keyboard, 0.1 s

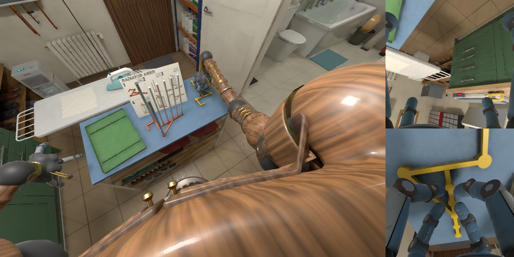R 74 792 805, -5 100 4, -91 -6 42, 30, tips 0 -25 179, 24 0 178, 0 24 179, -25 0 179. L -711 668 150, -49 82 28, 33 48 -81, 195, tips 0 110 179, 110 0 179, 0 -110 179, -110 0 179. Base. Camera 855, 0 88 48, 100 0 0

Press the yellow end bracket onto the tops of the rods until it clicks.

R> a1 f2 k1 q2 l1
